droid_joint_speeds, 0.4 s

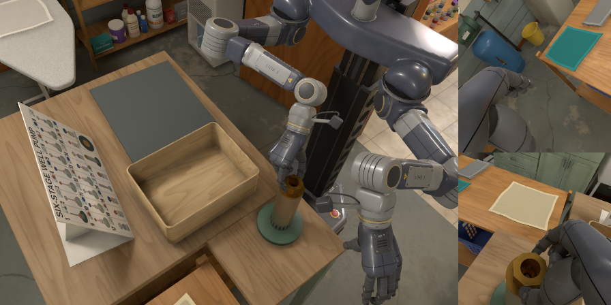R joints -3 108 -88 91 66 -76 111, 453 177 251, 3 43 -90, 100 -6 1, 27, tips 13 18 124, 16 76 125, 6 44 63, -10 43 56, -22 42 51. L joints 52 101 -61 69 52 -109 64, 556 438 331, -1 0 -100, -50 -87 0, 96, tips 15 12 123, 21 -106 124, 4 -106 125, -13 -107 122, -28 -104 102. Torso joints 580. Base. Camera 965 438 1126, -42 -41 -81, -74 67 5

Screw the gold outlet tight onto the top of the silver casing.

[-0.02, 0.00, 0.00, -0.02, 0.01, -0.03, 0.02, 0.88, 0.000, 0.000, 0.000, 0.000, 0.000, 0.000, 0.000, 0.000, 0.000, 0.000, 0.000, 0.000, 0.000, 0.000, 0.000, 0.00, 0.00, 0.00, -0.01, 0.00, 0.01, -0.01, 0.00, 0.000, 0.000, 0.000, 0.000, 0.000, 0.000, 0.000, 0.000, 0.000, 0.000, 0.000, 0.000, 0.000, 0.000, 0.000, 0.000, 0.000, 0.000, 0.000]
